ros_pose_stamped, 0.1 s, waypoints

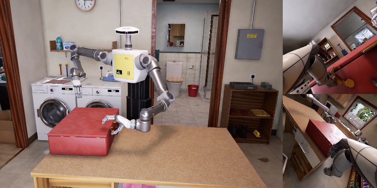R 395 -283 188, 7 11 -99, 57 81 14, 44, tips 14 21 134, 25 81 135, 6 81 135, -11 82 132. L 686 314 148, 42 -71 -57, -29 49 -82, 76, tips 11 -5 134, 25 -97 135, 6 -97 135, -12 -97 132. Base. Camera 1660 1205 729, -80 -53 -27, -55 83 1
right_pose: {position: {x: 0.3946, y: -0.2829, z: 0.1885}, orientation: {x: 0.301, y: 0.951, z: 0.066, w: 0.018}}
right_gripper: {position: 0.0437}
right_thumb: {thumb_x: 0.0137, thumb_y: 0.0207, thumb_z: 0.1341}
right_index: {index_x: 0.0249, index_y: 0.0806, index_z: 0.1353}
right_middle: {middle_x: 0.0062, middle_y: 0.0807, middle_z: 0.1354}
right_ring: {ring_x: -0.0113, ring_y: 0.0816, ring_z: 0.1318}
left_pose: {position: {x: 0.6857, y: 0.3139, z: 0.1478}, orientation: {x: -0.234, y: 0.855, z: -0.446, w: 0.122}}
left_gripper: {position: 0.0755}
left_thumb: {thumb_x: 0.0112, thumb_y: -0.0051, thumb_z: 0.1335}
left_index: {index_x: 0.0252, index_y: -0.0968, index_z: 0.1354}
left_middle: {middle_x: 0.0063, middle_y: -0.0968, middle_z: 0.1354}
left_ring: {ring_x: -0.0119, ring_y: -0.0973, ring_z: 0.1317}
base: {forward: 0.0000, left: 0.0000, turn_left: 0.000}

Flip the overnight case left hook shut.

right_pose: {position: {x: 0.3945, y: -0.2838, z: 0.1883}, orientation: {x: 0.301, y: 0.951, z: 0.066, w: 0.018}}
right_gripper: {position: 0.0439}
right_thumb: {thumb_x: 0.0135, thumb_y: 0.0210, thumb_z: 0.1341}
right_index: {index_x: 0.0250, index_y: 0.0805, index_z: 0.1353}
right_ring: {ring_x: -0.0113, ring_y: 0.0817, ring_z: 0.1318}
left_pose: {position: {x: 0.6807, y: 0.3105, z: 0.1558}, orientation: {x: -0.236, y: 0.857, z: -0.441, w: 0.121}}
left_gripper: {position: 0.0737}
left_thumb: {thumb_x: 0.0118, thumb_y: -0.0071, thumb_z: 0.1339}
left_index: {index_x: 0.0251, index_y: -0.0970, index_z: 0.1354}
left_middle: {middle_x: 0.0063, middle_y: -0.0970, middle_z: 0.1354}
left_ring: {ring_x: -0.0118, ring_y: -0.0975, ring_z: 0.1317}
base: {forward: 0.0003, left: -0.0005, turn_left: -0.001}
